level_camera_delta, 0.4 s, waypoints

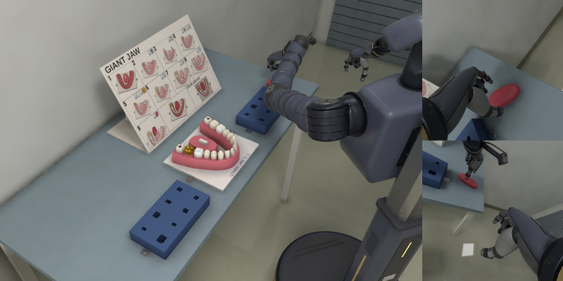R 593 883 1373, 0 100 0, -54 0 84, 48, tips 15 4 125, 15 89 126, 7 44 74, -10 41 66, -21 40 59. L 304 959 1492, 0 100 0, 58 0 -81, 44, tips 15 -6 124, 15 -87 126, 7 -43 74, -10 -40 66, -21 -40 59. Base. Camera 1020, 0 68 74, 100 -1 0

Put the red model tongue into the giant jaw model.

R500500500500500500499t500501500i500500500m500500500r500500500l499500500 L501530501500500499496t500496500i500503500m500500500r500500500l500500499 B500500500
